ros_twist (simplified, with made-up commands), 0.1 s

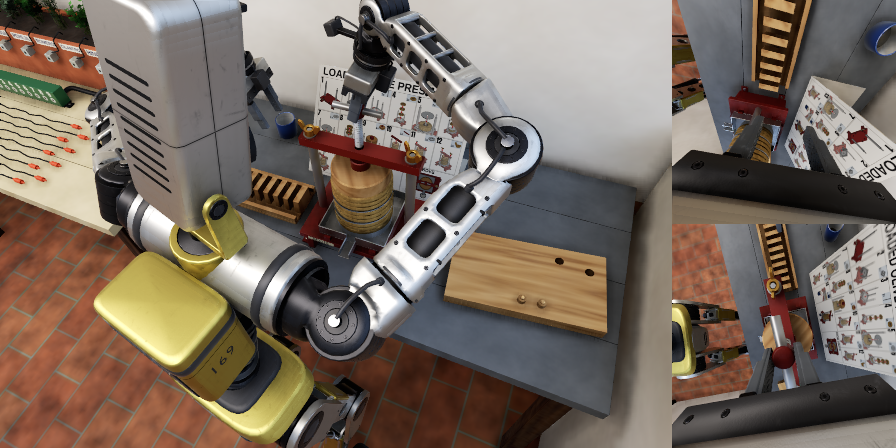R 428 8 417, -5 26 -96, 99 17 0, 27. L 452 283 271, 6 -34 -94, 99 17 0, 56. Base. Camera -130 -393 999, 44 39 -81, 56 -82 -9

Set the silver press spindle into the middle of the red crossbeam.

right_twist: {linear: {x: -0.004, y: -0.001, z: -0.032}, angular: {x: 0.00, y: 0.00, z: 0.00}}
right_gripper: {position: 0.000}
left_twist: {linear: {x: 0.000, y: 0.000, z: 0.000}, angular: {x: 0.00, y: 0.00, z: 0.00}}
left_gripper: {position: 0.056}
cmd_vel: {linear: {x: 0.000, y: 0.000}, angular: {z: 0.00}}
